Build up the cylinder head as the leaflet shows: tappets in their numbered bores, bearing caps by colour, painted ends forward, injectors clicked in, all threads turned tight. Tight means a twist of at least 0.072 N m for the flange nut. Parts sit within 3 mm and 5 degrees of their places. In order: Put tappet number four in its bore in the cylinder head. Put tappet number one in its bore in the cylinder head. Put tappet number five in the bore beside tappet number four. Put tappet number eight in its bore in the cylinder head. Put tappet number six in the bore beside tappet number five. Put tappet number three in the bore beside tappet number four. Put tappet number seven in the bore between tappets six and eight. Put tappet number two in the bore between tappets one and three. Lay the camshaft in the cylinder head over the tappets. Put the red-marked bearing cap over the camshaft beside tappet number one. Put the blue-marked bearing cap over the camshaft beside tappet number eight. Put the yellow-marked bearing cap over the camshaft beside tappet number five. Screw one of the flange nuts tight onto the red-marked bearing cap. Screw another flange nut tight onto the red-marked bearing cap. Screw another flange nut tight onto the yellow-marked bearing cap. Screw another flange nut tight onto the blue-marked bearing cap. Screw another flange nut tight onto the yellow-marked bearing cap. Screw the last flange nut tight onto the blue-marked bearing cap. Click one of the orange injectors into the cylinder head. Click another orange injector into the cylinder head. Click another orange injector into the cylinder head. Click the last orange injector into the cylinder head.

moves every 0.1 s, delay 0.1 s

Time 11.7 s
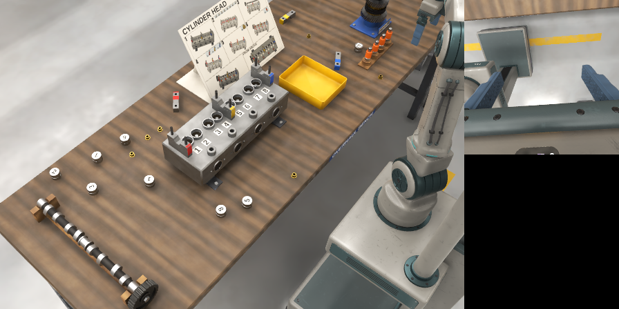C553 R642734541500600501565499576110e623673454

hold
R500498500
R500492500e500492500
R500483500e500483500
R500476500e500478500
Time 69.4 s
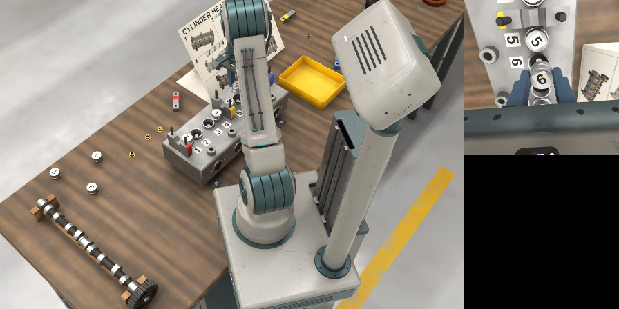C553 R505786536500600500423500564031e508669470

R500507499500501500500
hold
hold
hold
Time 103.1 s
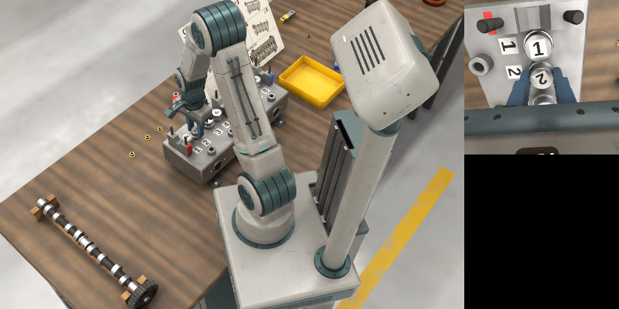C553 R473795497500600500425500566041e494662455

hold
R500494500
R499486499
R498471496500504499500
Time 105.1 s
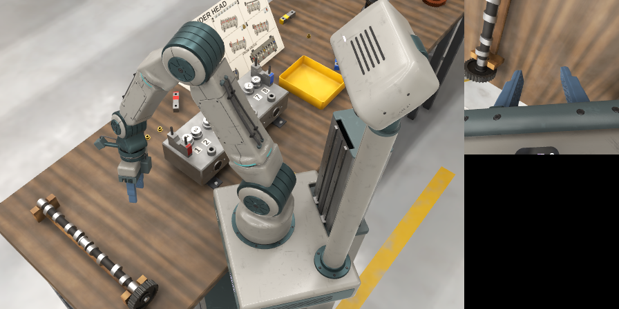C553 R432788429494595471521530593052e480658429

R472523456494520502500
R472524457494520503500
R472525457495520504500
R475523464495519504500
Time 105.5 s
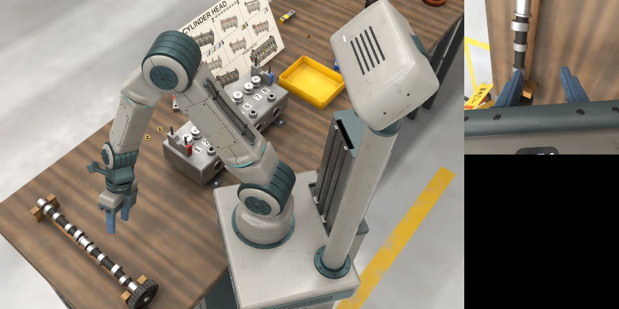C553 R420798410481592466545539580052e469665431

R480520473496518503500
R487515485497513503500
R494509494498507502500
R498503500
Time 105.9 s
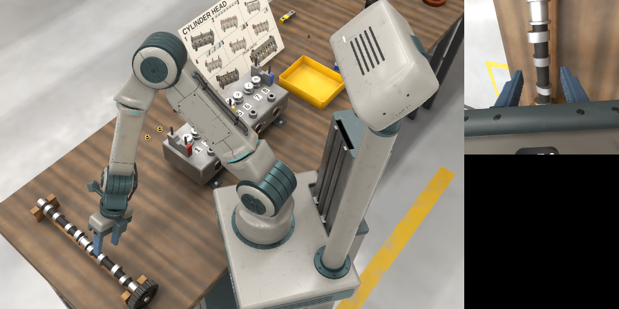C553 R414805402472590467559543568052e464675447

R499501500
hold
hold
hold
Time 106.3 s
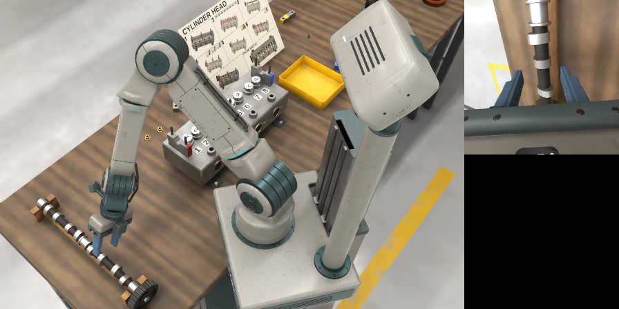C553 R414806402472590467559544568052e464676450

hold
R499504499
R498510497500501500500
R495516495
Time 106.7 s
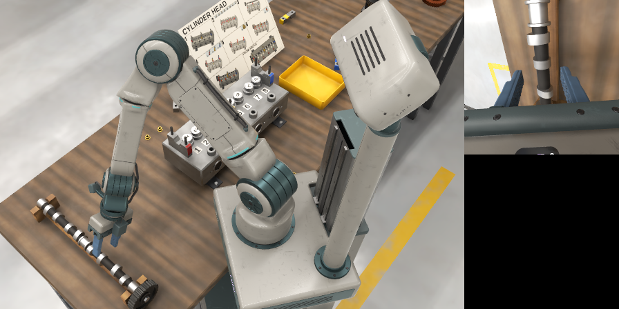C553 R414807402472590467559544568052e464677451

R493520493
R493520492
R495517494
R497511496
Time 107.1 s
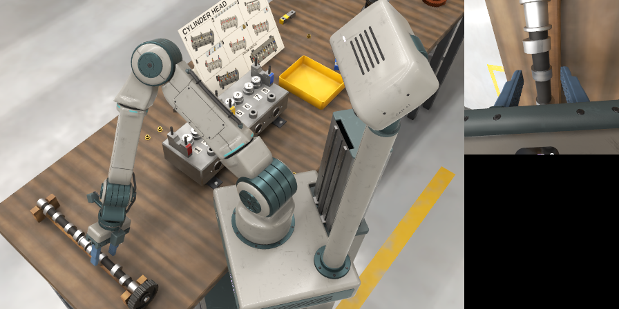C553 R411816399472590467559544568052e458692461

R498506498
R499503499
hold
R500500500
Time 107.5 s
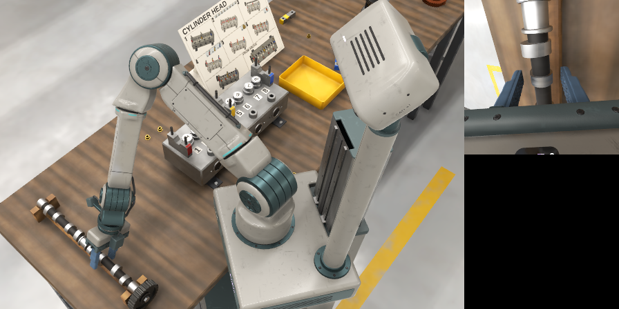C553 R410818398471590467559544568052e457694462

R500500500500500500460
R500500500500500500460
R500500500500500500460
R500500500500500500471
hold
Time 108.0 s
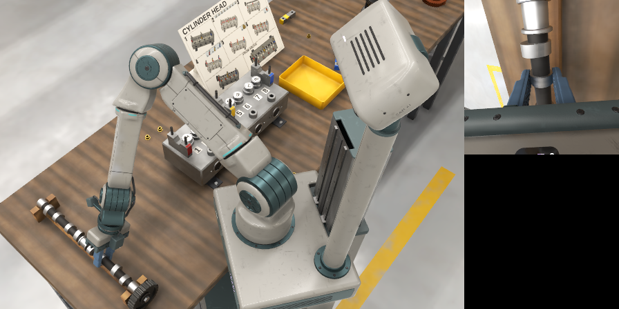C553 R410818398471590467559544568029e457695462

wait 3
R502501500504500496500
R501501501509500493500e487469444
R499501502512501492500e490481461
R500501502512501492500e494501491
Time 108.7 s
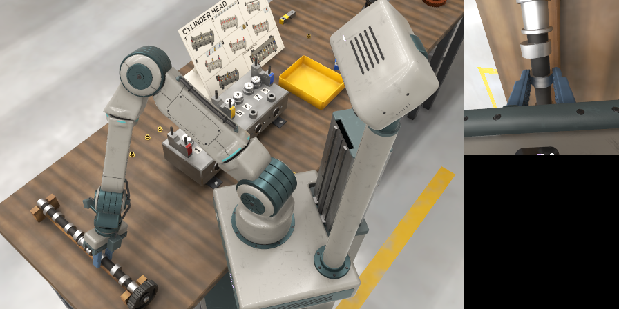C553 R410818398477594474562534571029e454688451

R500501502511500490500
R501501503512500489500
R501500502512500489500
R502500502511500491500
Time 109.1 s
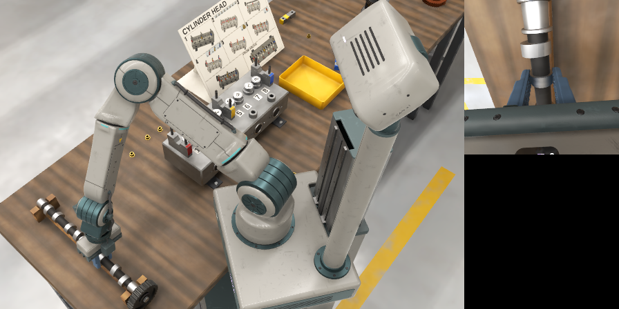C553 R411818399494600493565510575029e449691447

R501500502508500493500
R501499501
R500498501
R500496501
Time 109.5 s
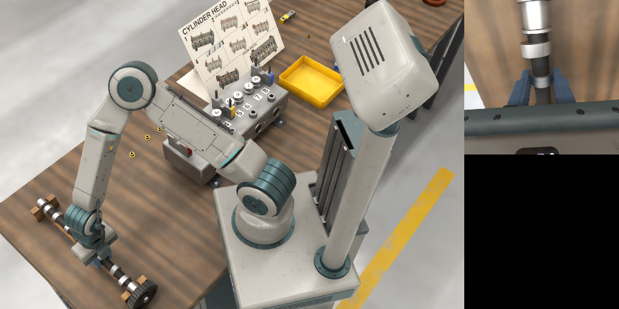C553 R411818399500600500566500575029e447692445

R500493501
R500489500
R500483500
R500476500501501501500
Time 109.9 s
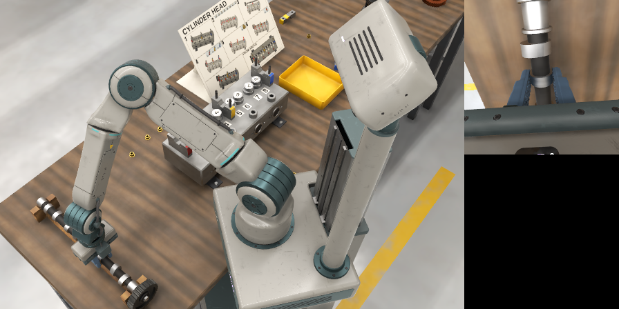C553 R411816399501600499566500575029e448691445

R501468503501503501500
R504454509500507501500
R508451517500510500500
R511456526500513501500
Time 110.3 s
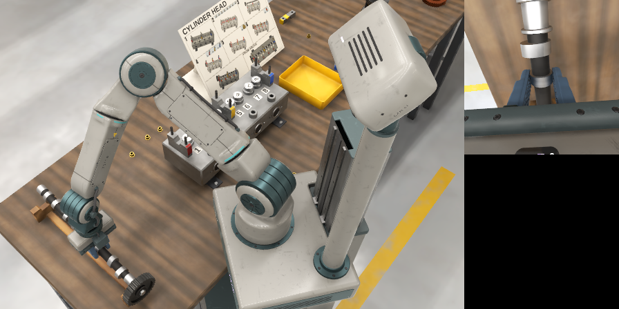C553 R413800403500600500572500569029e458681448

R514464531501513501500
R515468534501513500500
R517471536501513500500
R517474537500514500500
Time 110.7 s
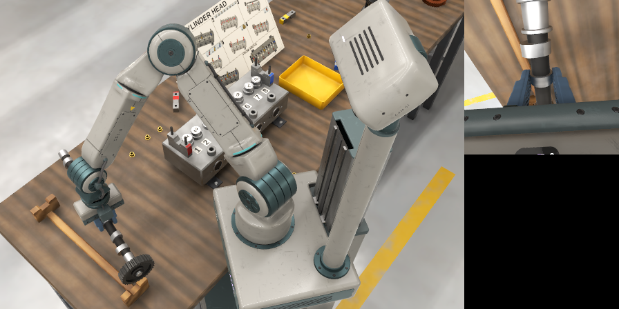C553 R418790414500600500583500555029e470673451

R518475539500514501500
R519477539500513500500
R519479539501513500500
R520481539501513500500e533486497
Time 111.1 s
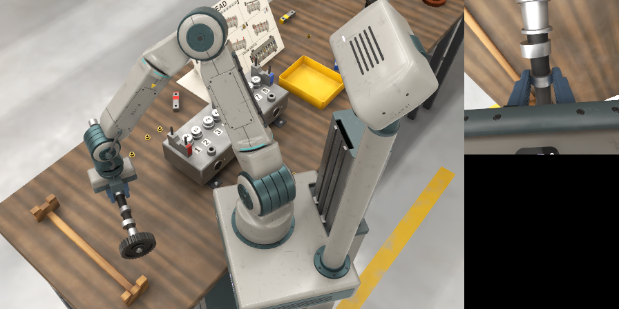C553 R426781430500600499593500538029e486665455

R521482539501514501500e533487495
R522482539501514501500e532489495
R523483539501513500500e529490493
R523484539501513500500e526491491
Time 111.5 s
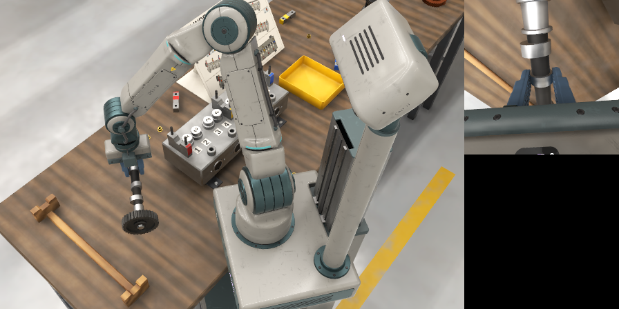C553 R436775449500600500599500516029e503659454

R524485539501514500500e525493492
R525485538500514500500e527497499
R526486538500513500500e527499501
R526487537501513500500e526500502
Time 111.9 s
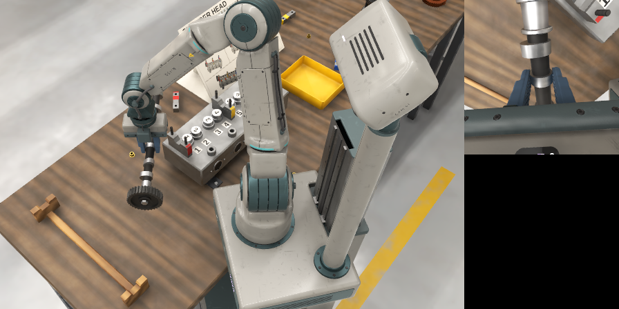C553 R445772463500600499600500498029e512657453

R527488537501514500500e525501503
R527489536501514500500e523500501
R528490536500514501500e520501498
R529490536501514500500e516500495
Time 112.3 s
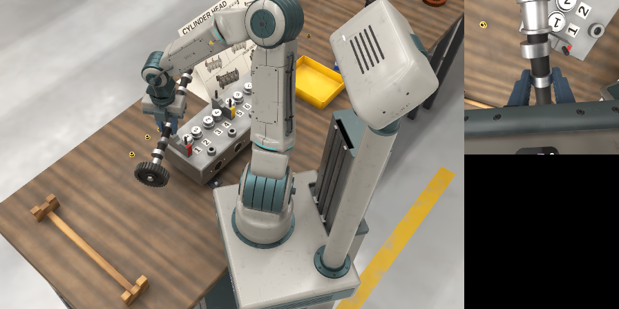C553 R457769479500600500597500478029e523658455

R530491535501515500500e514500495
R530492535501515500500e512501498
R529494535500515500500e511502502
R530496535501516500500e510504504
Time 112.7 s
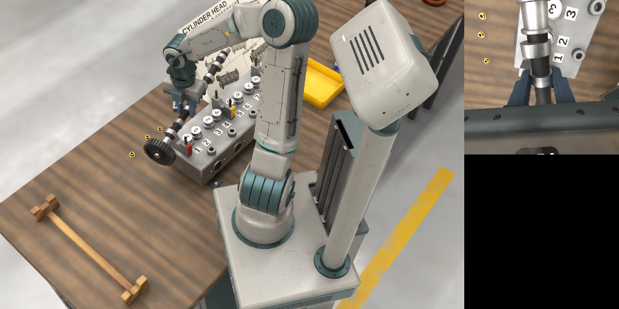C553 R471768495500600499589500454029e531658455

R528500532501516500500e508505506
R523505525501516500500e505507508
R515512517500512500500e501508512
R506520507500506500500e498510515
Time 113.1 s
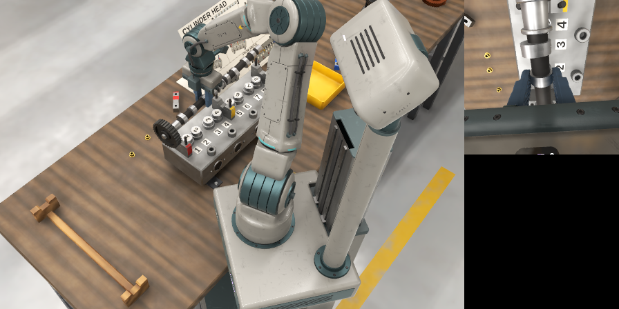C553 R481771506500600500577500436029e534660458

R501522501e496510516
R499519498e496509514
R499512498e496506509
R499505498e497504505
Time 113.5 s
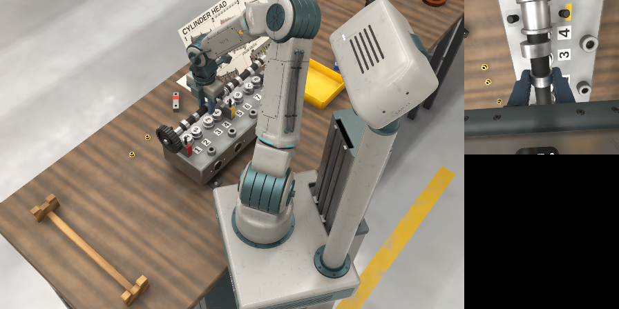C553 R481782507500600500575499434029e533665465

R500500499e499502501
Re499500500
hold
hold
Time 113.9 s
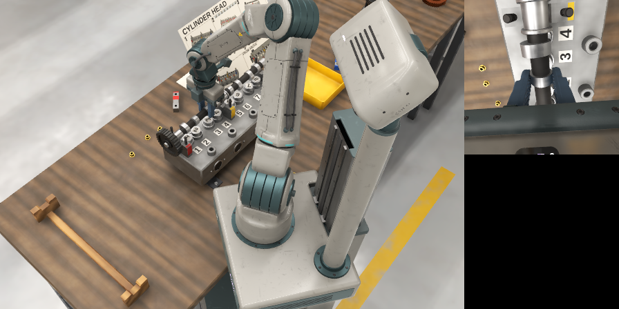C553 R481784507500600500575499434029e533666467

hold
hold
R501494498
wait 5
R501495499
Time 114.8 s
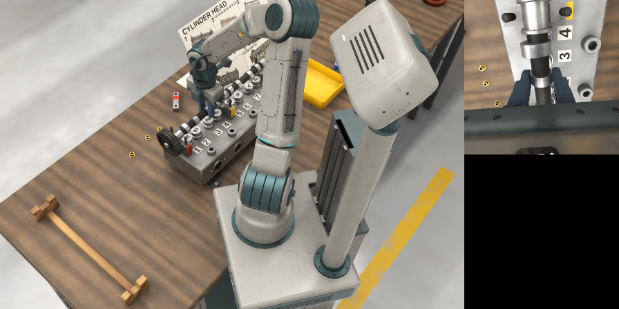C553 R482784507500600500575500434029e533666467

R502497499
R501500499
R500501499
R500500499
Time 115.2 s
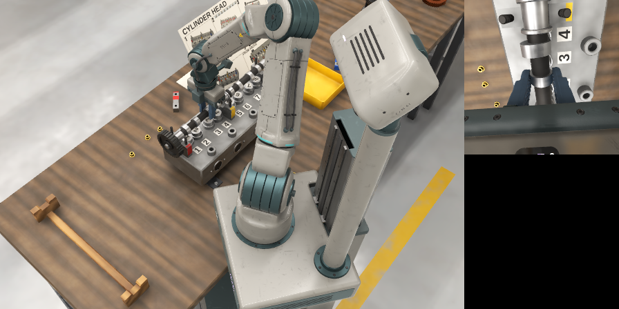C553 R482786507500600500575500434029e532667468

R500499499
R501500499
R500500499
R500500499
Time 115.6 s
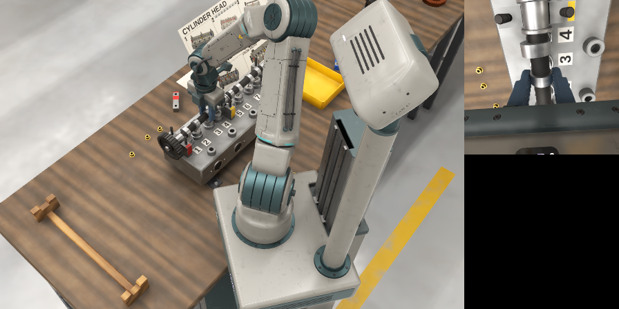C553 R482789507500600500575500434029e532668469

R500500499
R501500499
hold
R500494500500500500500
hold
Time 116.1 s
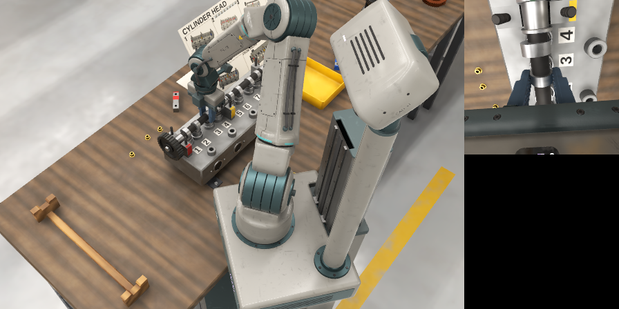C553 R482789507500600500575500434029e532668470

hold
hold
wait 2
R500495499504500504500
R500495500507500508500
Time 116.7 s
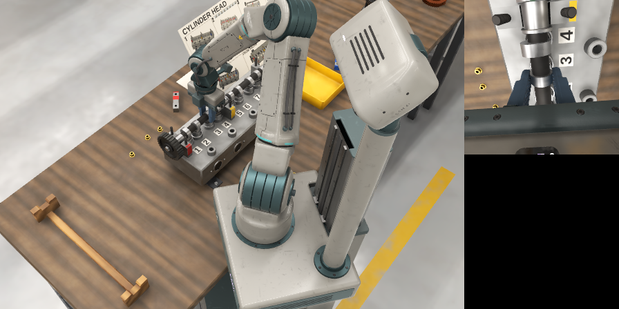C553 R482789507500600500575500434029e532667469

R500495500509500510500
R499495500510500511500
R500495500511500512500
R499495500511500513500
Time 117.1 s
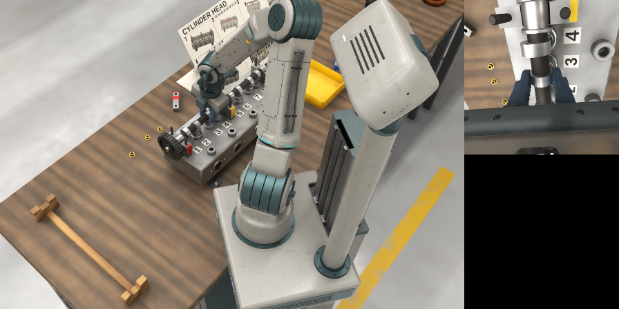C553 R482789507484598514574521436029e535663463

R499496500510500512500
R499496499510500512500
R499496498510500512500
R499496498509500510500
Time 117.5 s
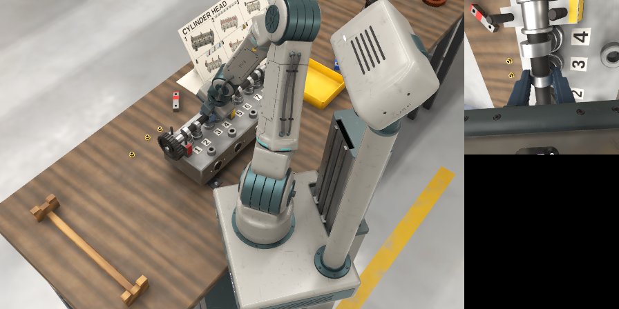C553 R481789508467590528568544441029e527659457

R500496498506500506500
R500500499503500503512
hold
R501502499500500500500
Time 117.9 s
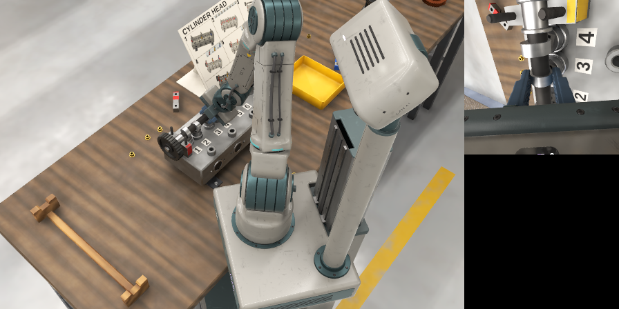C553 R481789508460585535564553444033e523658457

hold
R500500499
R501498498
R503493497
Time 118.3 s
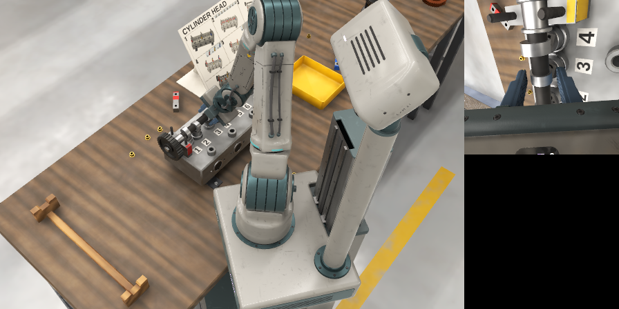C553 R481789508460584535564554445041e523659457

R507486494
R509481492
R507481494
R502483498499500500500
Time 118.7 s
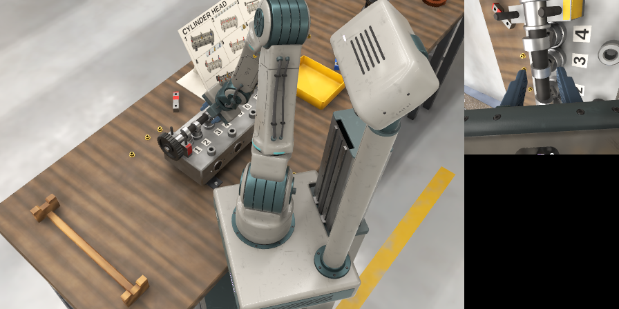C553 R484783505460584535564554445041e528654448

R499485499498499499500e511495486
R500487502498500498500e505495488
R500488502498500498500e493495487
R500489502498500497500e484494485
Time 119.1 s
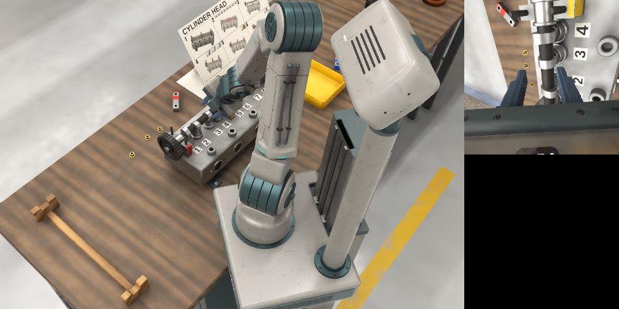C553 R484776505461586534565551444041e530652442

R500488501497500497500e480494484
R500488501497500497500
R500489501497500497500
R500487502497500496500
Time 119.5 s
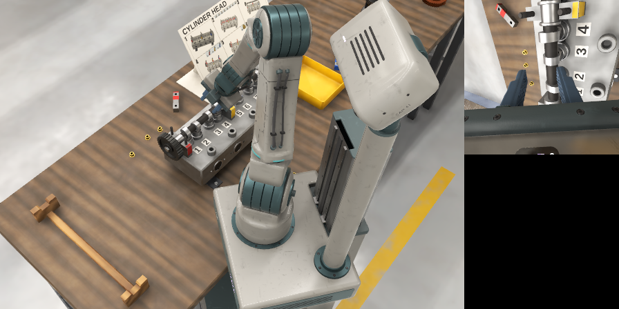C553 R484771506465588530567547442041e523650436

R499478504495500494500
R499469506493500491500
R500463508491501489500
R500457511489501487500
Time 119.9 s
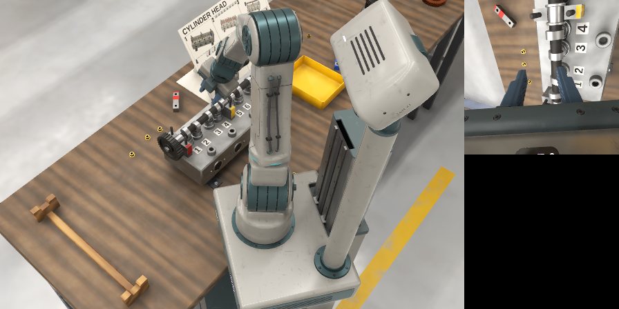C553 R483763507471593524570538440041e519649431

R500455513488500485500
R500459512488500485500
R499468509489501487500
R500482506492501490500
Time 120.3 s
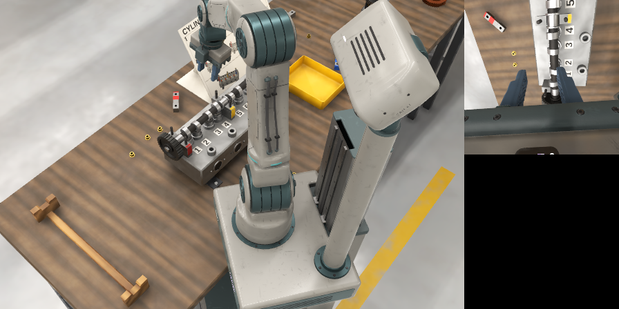C553 R483743512493600506575510435041e515650434

R500494503495500494500
hold
hold
hold
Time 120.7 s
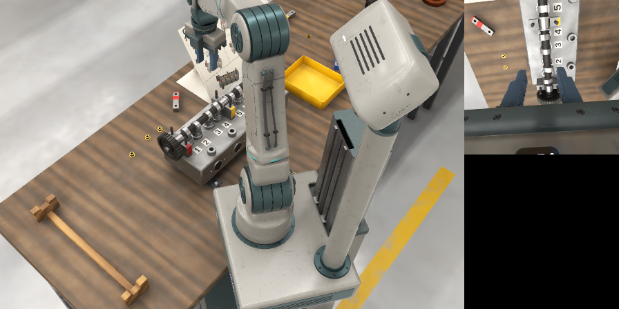C553 R483740514500600500575500434041e514651437

hold
hold
R499501500
hold
hold
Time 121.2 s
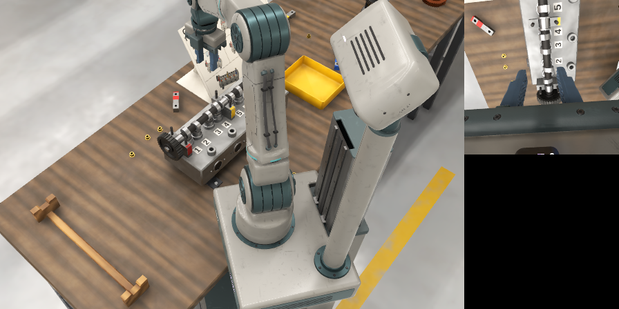C553 R483740513500600500575500434041e514651437

hold
R499500501499495500500
R497500504498488501515
R491502510496478502500
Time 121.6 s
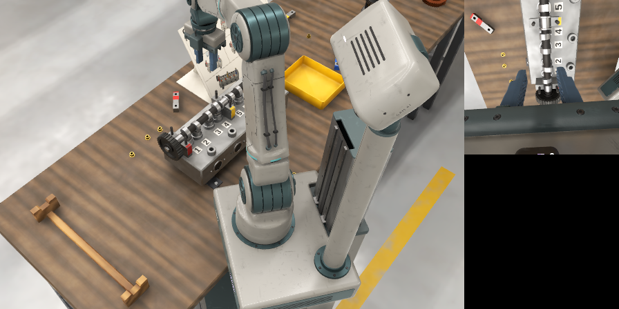C553 R482740514500600499578500438041e514651438

R486505516495469503537e500510530
R481510521494463503500
R480513524493461502519
R478515526493461501500
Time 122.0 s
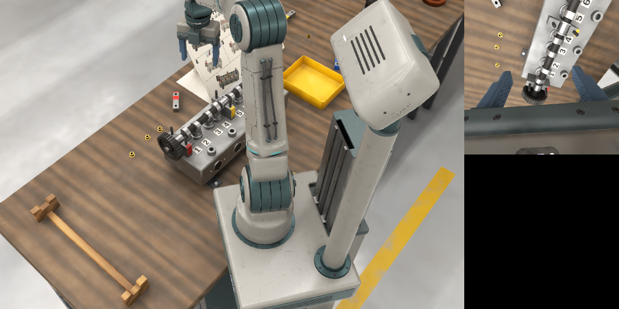C553 R476743521498600491598500480097e514655449

R478516527493461500500
R479517528493461499500
R479517528493460498500
R478518528494460497500e478541540
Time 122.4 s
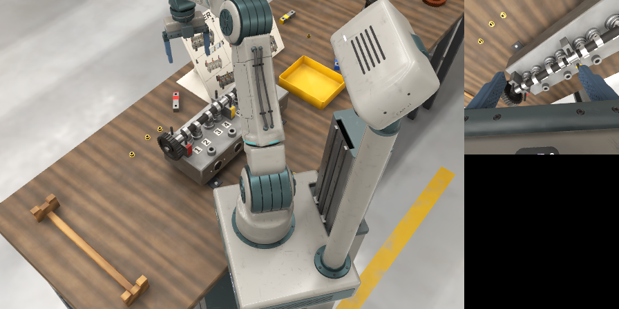C553 R467750533507598482593500536102e508667468

R479518529495461496500
R480519530495461495500
R480519529496461495500
R481519529497461494500
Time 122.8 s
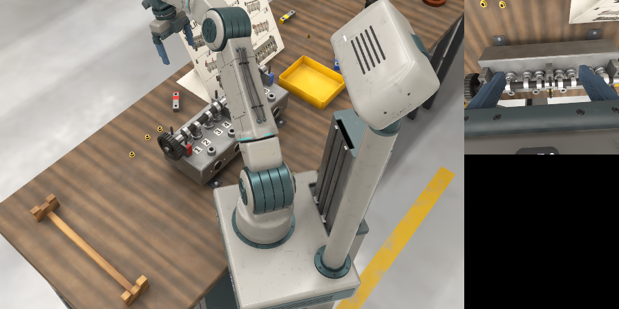C553 R458759547526595484552501585102e494690486

R483519528498461494500
R485521524499463494500
R489524519500467494500
R494536511501479496500
